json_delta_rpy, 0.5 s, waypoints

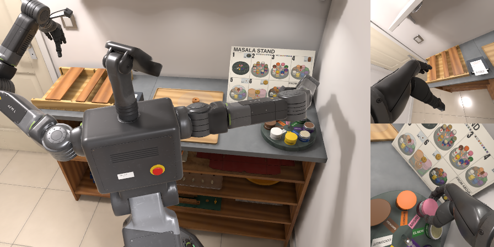R 318 -743 83, -5 1 -100, 99 -11 -5, 45, tips 15 16 124, 24 75 125, 6 77 125, -10 43 55, -22 42 51. L 493 242 466, 0 0 -100, -100 2 0, 96, tips 15 12 123, 21 -106 124, 4 -106 125, -13 -107 122, -28 -104 102. Base. Camera -759 -54 1053, 74 -12 -66, -20 -98 -5

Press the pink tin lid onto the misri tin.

{"right": {"position": {"x": -0.1, "y": 0.9, "z": -20.4}, "rotation": {"roll": 0.1, "pitch": -0.3, "yaw": 0.0}, "grip": 0.31, "thumb": {"thumb_x": 3.1, "thumb_y": 31.3, "thumb_z": -8.0}, "index": {"index_x": -1.9, "index_y": -15.1, "index_z": -3.0}, "middle": {"middle_x": 0.0, "middle_y": -16.1, "middle_z": -5.0}, "ring": {"ring_x": -0.6, "ring_y": -0.3, "ring_z": 0.2}, "little": {"little_x": 0.5, "little_y": -0.4, "little_z": 0.3}}, "left": {"position": {"x": 0.2, "y": -0.2, "z": -0.1}}, "base": {"forward": -0.2, "left": 0.0, "turn_left": 0.0}}
